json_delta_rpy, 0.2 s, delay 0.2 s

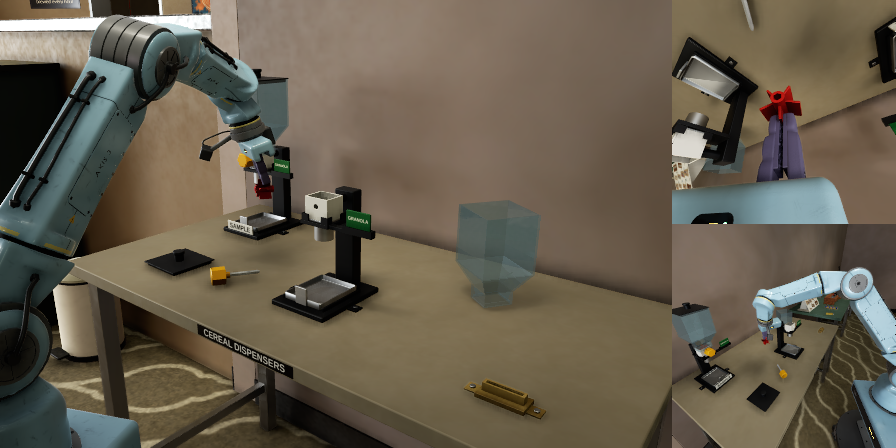R 658 -116 923, 16 -24 -96, 79 62 -3, 1. Base. Camera -435 -568 1202, 92 25 -31, 27 -96 0

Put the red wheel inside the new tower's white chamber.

{"arm": {"position": {"x": -24.2, "y": -32.5, "z": 21.3}, "rotation": {"roll": 0.8, "pitch": 0.5, "yaw": 4.5}, "grip": 0.00}}
